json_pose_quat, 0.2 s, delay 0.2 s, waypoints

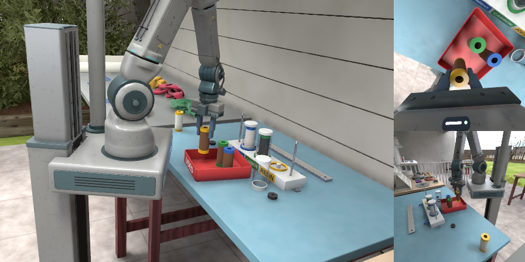R 287 235 138, -1 0 -100, 86 -50 -1, 38. Base. Camera 240 -913 557, 1 94 -34, 100 1 7
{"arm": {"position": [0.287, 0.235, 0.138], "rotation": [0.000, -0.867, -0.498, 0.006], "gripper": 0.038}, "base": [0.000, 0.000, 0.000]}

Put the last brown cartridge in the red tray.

{"arm": {"position": [0.289, 0.235, 0.134], "rotation": [0.002, -0.864, -0.504, 0.005], "gripper": 0.029}, "base": [0.000, 0.000, -0.001]}
